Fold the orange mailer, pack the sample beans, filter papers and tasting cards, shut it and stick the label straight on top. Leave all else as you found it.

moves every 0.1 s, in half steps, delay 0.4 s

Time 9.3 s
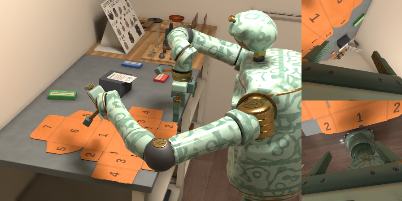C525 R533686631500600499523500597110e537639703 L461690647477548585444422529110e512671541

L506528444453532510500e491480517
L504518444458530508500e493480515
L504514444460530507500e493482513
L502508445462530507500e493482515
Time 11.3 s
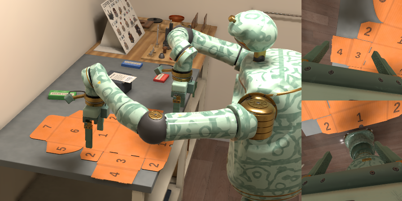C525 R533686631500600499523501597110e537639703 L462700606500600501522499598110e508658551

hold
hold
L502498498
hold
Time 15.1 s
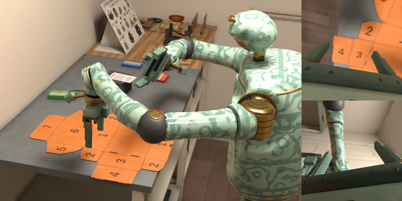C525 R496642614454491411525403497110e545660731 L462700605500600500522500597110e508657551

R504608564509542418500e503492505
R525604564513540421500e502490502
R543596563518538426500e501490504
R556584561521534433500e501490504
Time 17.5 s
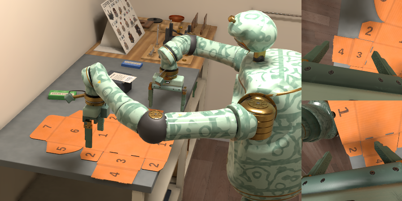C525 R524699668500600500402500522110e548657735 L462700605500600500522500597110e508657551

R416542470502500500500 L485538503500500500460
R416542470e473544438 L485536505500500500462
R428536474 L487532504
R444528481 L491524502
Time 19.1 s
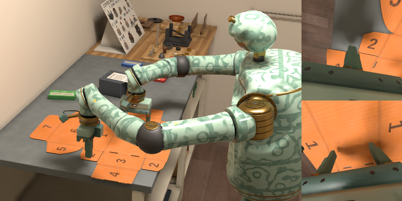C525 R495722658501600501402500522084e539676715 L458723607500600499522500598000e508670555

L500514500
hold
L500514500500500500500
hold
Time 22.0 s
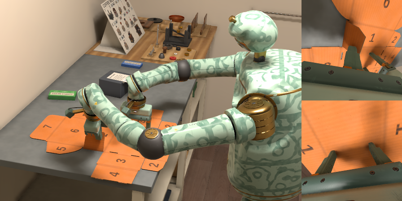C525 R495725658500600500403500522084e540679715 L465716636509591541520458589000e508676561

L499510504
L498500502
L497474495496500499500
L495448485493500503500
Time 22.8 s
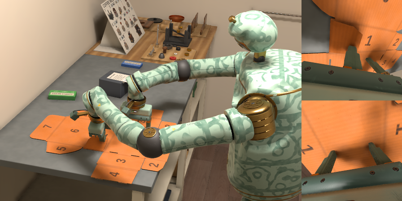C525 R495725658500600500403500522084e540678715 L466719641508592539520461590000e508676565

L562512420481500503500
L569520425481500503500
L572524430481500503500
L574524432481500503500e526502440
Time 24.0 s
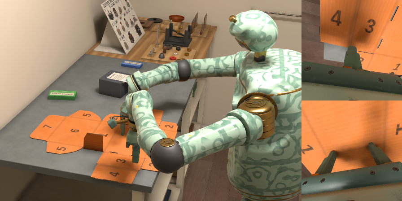C525 R495725658500600500403500522084e540678715 L501721599499600502522499598000e519668529

L498514500
hold
hold
L503504519
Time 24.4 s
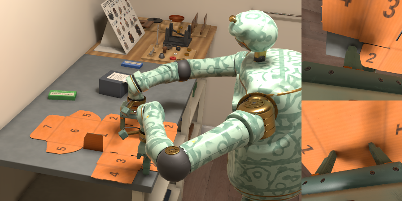C525 R495725658500600500403500522084e540678715 L506727596499600500522500598000e522672526

R502524500 L506502536
L502500531
hold
L499496508
L499492508
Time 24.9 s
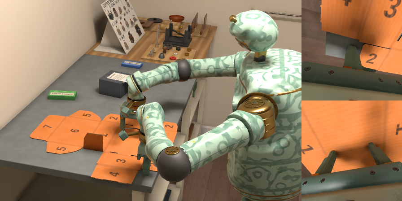C525 R495725658500600500403500522084e540678715 L507727598499600500522500598000e519672529

L499488508502502498500
L498486510504502499500
L500482512517500495500
L499476514532500494500
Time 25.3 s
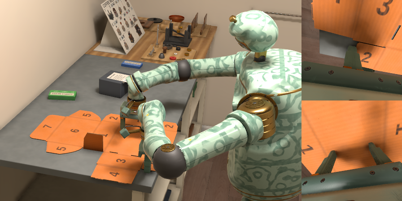C525 R495725658500600500403500522084e540678715 L507727600499600499521501598000e519671530

L501472516540500491500
L502472521542500492500
L503474527540500491500
L504478533536500491500
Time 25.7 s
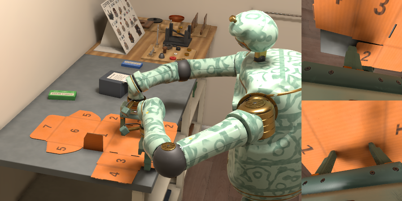C525 R495725658500600500403500522084e540678715 L507724600502600505522494597000e521671526

L506482542526500493500
L507486548
L510486557504500499500
L514490566502500500500
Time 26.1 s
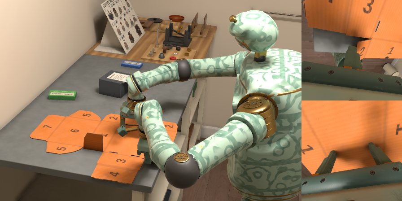C525 R495725658500600500403500522084e540678715 L508717604507594533521466592000e528672518

L517504581
L518524587e460532574
L515544572
L510554547
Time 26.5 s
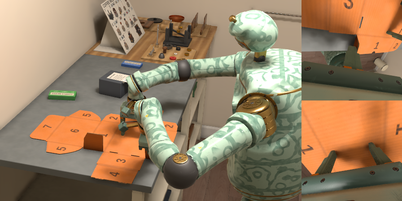C525 R495725658500600500403500522084e540678715 L510714615509591541520458589000e523674525

L504544523
L500528508
L498510502
L498498502
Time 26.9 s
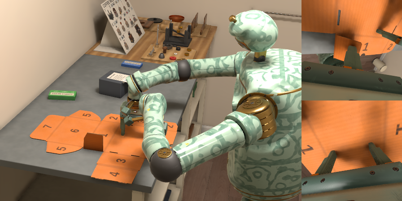C525 R495725658500600500403500522084e540678715 L514722631509591540520459589000e517681538

L497474495496500499500
L495448485494500501500
L489436459485500503500
L482438442479500504500
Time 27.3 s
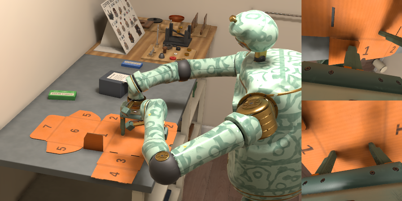C525 R495725658500600500403500522084e540678715 L514724632509591541520458589000e517682538

L472450444475500505500
L466462455473500505500
L465472467475500505500
L472478476479500504500
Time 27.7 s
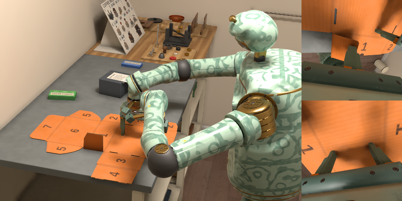C525 R495725658500600500403500522084e540678715 L513712625507595532521467592000e515671536

L484488487
hold
hold
hold
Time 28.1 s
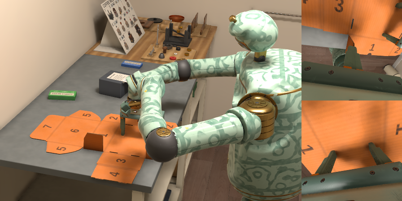C525 R495725658500600500403500522084e540678715 L506705617503599515522485596000e513661538

hold
hold
L494502501
L494504501
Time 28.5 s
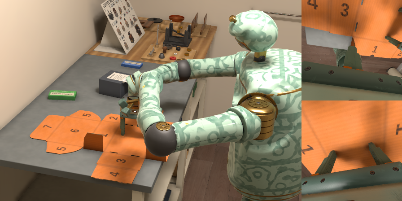C525 R495725658500600500403500522084e540678715 L506705617503599514522486597000e513660538

hold
hold
hold
R503496507500504500460 L493498505498514502540
R503466517500510500460 L486498512495530503540
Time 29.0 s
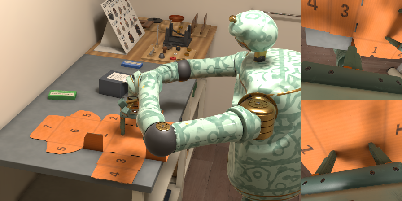C525 R495725658500600500403500522084e540678715 L505705617503599514522486597000e513660538

R500436535500524500460 L479494516495544505540
R497428548502538500460e504446533 L478492518495554505540e487510536
R491454559502548500467 L478494520493558505540e486514540
R484486564500554500500 L476498522493560507516
R481502570500560500500 L477498524495560507500
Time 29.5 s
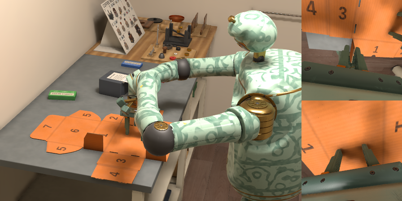C525 R495721661500600500404500527044e540673719 L503705618503599511536488593040e511660542

R481504568500560500500 L479496525495558507500
R483506568500560500500 L480498529495560507500
R484506566500558500500 L483504537495560505500
R482506566500558500500 L487512548495558505500e492528562
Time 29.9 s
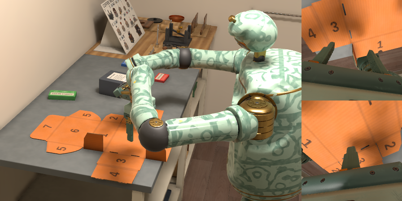C525 R493713674500600500420500560000e543667727 L498704623503600506572494569085e508662551

R482506566502558500500 L492518562497558504500
R484506566502558500500 L499526579500560502500
R482506566502558502500 L505538591500558502500
R480516565500560502500 L507564581500548502500
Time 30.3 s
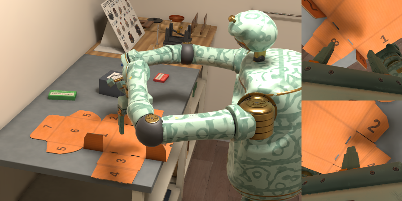C525 R488714690501600500458501591000e547665733 L493704631501600501596499527085e506665562

R479528559500556500500 L505582560502534502500e525580562
R482542541500542500500 L502580533502518500500e524576533
R488548522502524500500 L502566511502506500500e521558510
R496540509502510500500 L502546500
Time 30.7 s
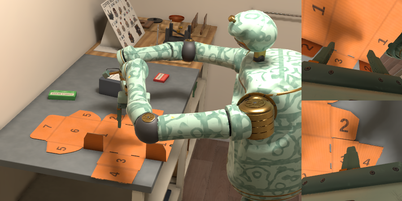C525 R485716702500600500495500600000e549664736 L494711646500600500599500490085e508675580

R500526502 L502528498
L500518498
hold
hold
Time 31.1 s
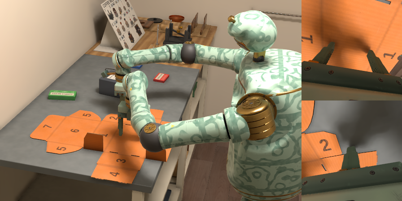C525 R481725710501600500522500598000e549668735 L494727652501600500597499477085e512687584

R495506475500500500500 L500520500
R490504453 L500522500
R490502457
R493500480
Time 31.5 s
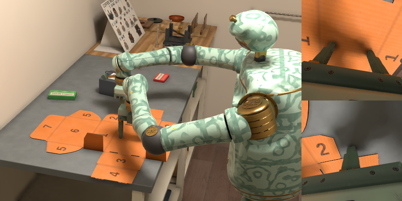C525 R481726710500600500523500597000e549669735 L494727652501600500597499477084e512687584

R497498495
R497494495
R497488495
R495484493496500501500
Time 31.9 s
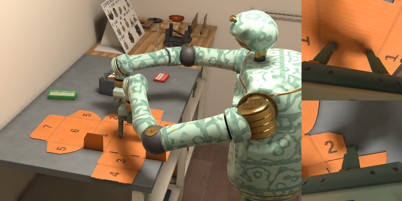C525 R480726704500600501523499597000e547669732 L494727652501600500597499477084e512687584

R496480491483500503500
R496476489468498506500
R495474485460498509500
R494472478460500509500
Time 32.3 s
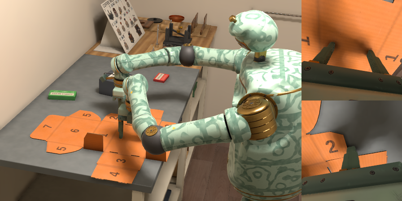C525 R480725704500600501523499597000e547668732 L494727652501600500597499477084e512687584

R493474472460500509500
R490476466464500507500
R490482457475498505500
R486484453487500504500
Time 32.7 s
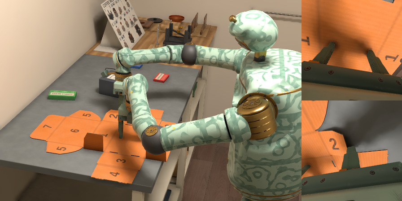C525 R480719703495597476522524594000e551669738 L494727652501600500597499478084e512687584

R486484444
R482488434
R480506421
R479526417
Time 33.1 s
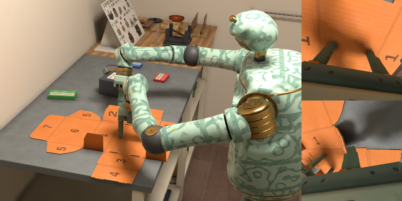C525 R478715696492591460520541589000e552671738 L494727652501600500597499478084e512687584

R483546430
R486556453
R494546478
R497528493
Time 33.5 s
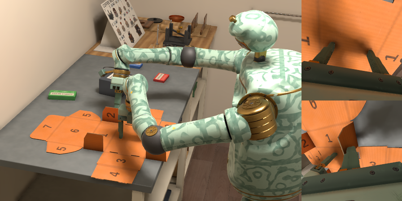C525 R475714681491591459521542588000e546672730 L494727652501600500597499478084e512687584

R498512498
R498502500
R499478506504498499500
R501450516509498498500
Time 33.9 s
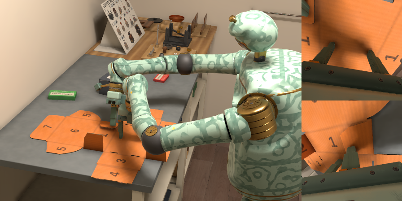C525 R473723673491591459521542588000e544676725 L494727652501600500597499478084e512687584

R507434540515500497500
R518440558519500495500
R545466563519500495500
R571494556517500495500
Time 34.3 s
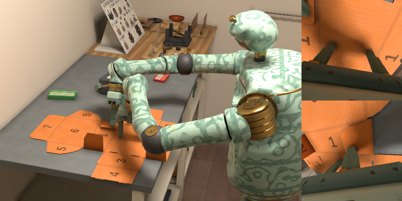C525 R473720673491592461520540589000e543672726 L494727652501600500597499478084e512687584

R591514548518500493500
R595518538518500493500
R596522532518500493500
R598524529518500493500
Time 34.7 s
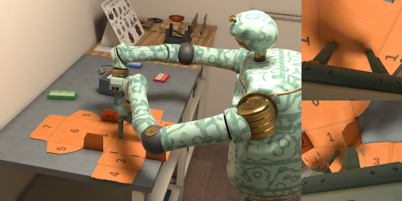C525 R480710684493596473521528594000e548665735 L494727652501600500597499478084e512687584

R599524527518500493500
R599524527517500495500
R597528524515500495500
R592530519513500494500
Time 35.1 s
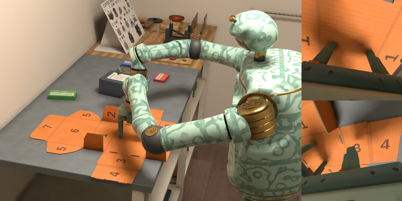C525 R500713692496599486522515596000e559664747 L494727652501600500597499478084e512687584

R571536511
R544540504
R520536502
R506524501
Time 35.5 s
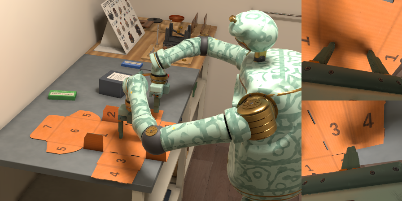C525 R520719697499600498523503597000e569663755 L494727652501600500597499478084e512687584

R500514500
hold
hold
R495506481 L500524500
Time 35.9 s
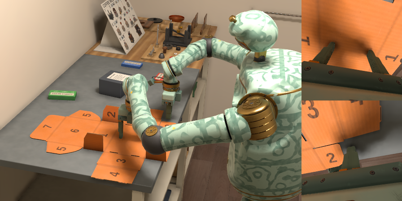C525 R529726698500600500523500597000e572666756 L494727652501600500597499478084e512687584

R490502466500498498500
R489502470
R494500489
R497498495
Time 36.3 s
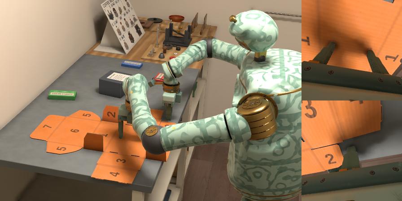C525 R529726696500600500523500597000e571666756 L494727652501600500597499478084e512687584

R497494495
R497490495
R497486495496500501500
R496482491483500503500
